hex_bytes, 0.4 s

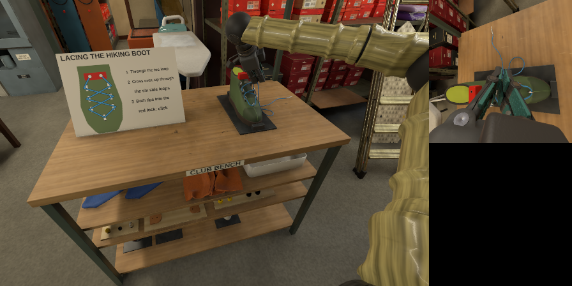R 171 303 775, 42 81 41, -7 48 -88, 5. Camera 471, 0 63 77, 100 0 0

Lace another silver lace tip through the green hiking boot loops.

7A77F28258008007FFFFF
